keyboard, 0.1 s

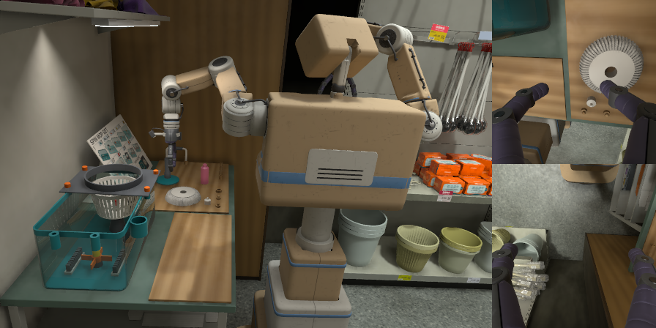R 380 237 1404, 0 100 0, -100 0 -5, 126, tips 0 -74 146, 0 74 147. L -249 531 1277, 5 98 -17, -6 17 98, 60, tips 0 39 146, 0 -38 147. Base. Camera 711, 3 37 93, 100 -7 0

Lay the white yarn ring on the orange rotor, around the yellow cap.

L> d3 f18 w8 e7 j1
